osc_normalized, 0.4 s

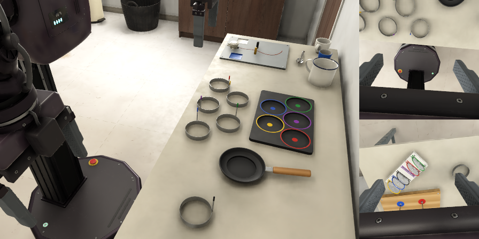R 427 -450 283, 12 6 -99, 0 100 6, 110. L 512 19 324, 0 0 -100, 0 -100 0, 110. Camera 681 -646 624, -25 72 -64, 94 34 0

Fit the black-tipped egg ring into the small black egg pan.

[-0.089, -0.207, -0.189, 0.098, -0.116, 0.079, -1.00, 0.000, 0.000, 0.000, 0.000, 0.000, 0.000, -1.00]
